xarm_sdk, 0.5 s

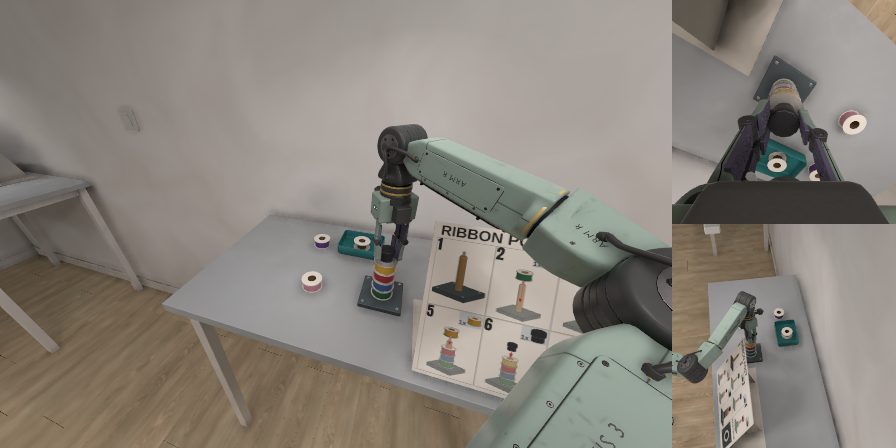R 703 -27 153, 0 0 -100, -40 92 0, 35. Base. Camera 245 16 485, 85 15 -50, 18 -98 0
arm.set_servo_cartesian([703.2, -26.9, 153.4, 180.0, 0.0, -156.6])
arm.set_gripper_position(246)
base.move(0.0, 0.0, 0.0)

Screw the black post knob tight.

arm.set_servo_cartesian([703.2, -26.8, 152.3, 180.0, 0.0, -217.5])
arm.set_gripper_position(169)
base.move(-0.1, -0.1, 0.0)
